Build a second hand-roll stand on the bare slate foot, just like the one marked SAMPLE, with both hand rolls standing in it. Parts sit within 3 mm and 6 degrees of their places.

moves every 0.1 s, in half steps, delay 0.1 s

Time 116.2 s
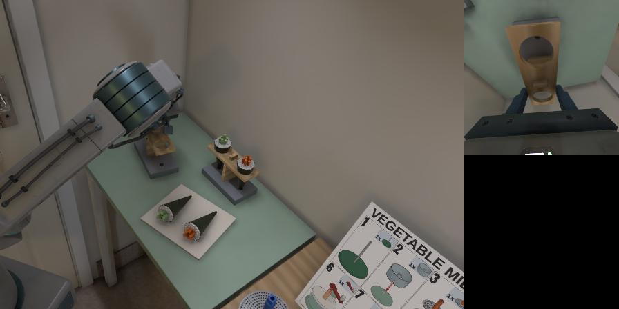C541 R463682475480590538411500454068e472588375

hold
hold
hold
hold
R504480493498508502500
R505462485495520503500
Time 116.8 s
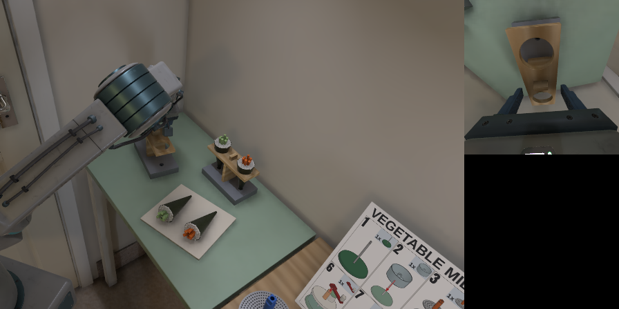C541 R464680474481591538409499458077e472587375

R510454469493540505500
R515460456491558506500
R522470445490570510500
R523482439491576512500
R523492437493580513500
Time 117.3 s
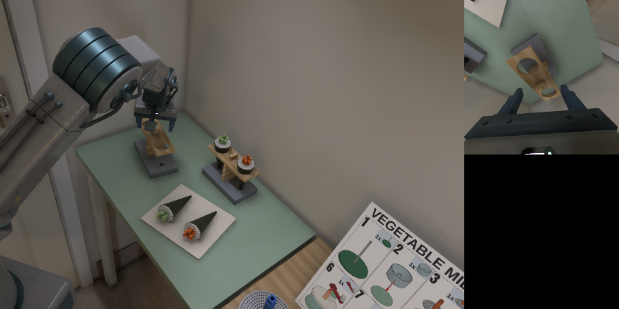C541 R468672461496593537402489516077e459570368

R523496437495582513500
R524500435497582514500
R526504436501582516500
R524506435503582517500
R524508433505582517500
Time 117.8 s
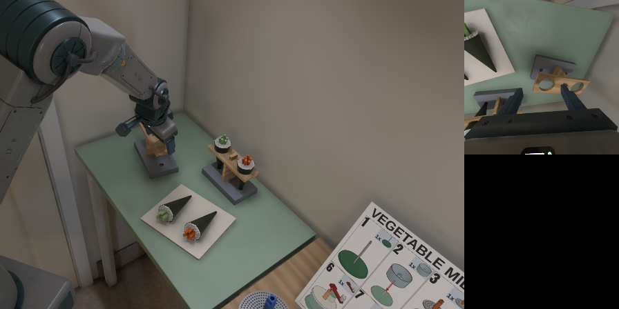C541 R475672444510593535443477579077e444559364

R524510433507582518500
R526512434506580520500
R526514436508580520500
R526514436510582520460
R524516433510580520460
